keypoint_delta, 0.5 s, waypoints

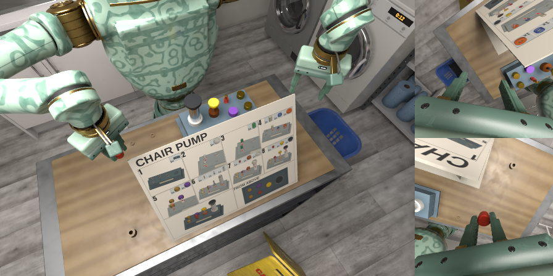R -239 504 246, 0 100 -1, -56 -1 -83, 24. L 255 488 412, -1 100 0, -94 -1 33, 65. Base. Camera 729, -3 87 49, 100 3 0

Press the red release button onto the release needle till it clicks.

R579500589486500499518500505 L503498498502500501502500499 B500500500
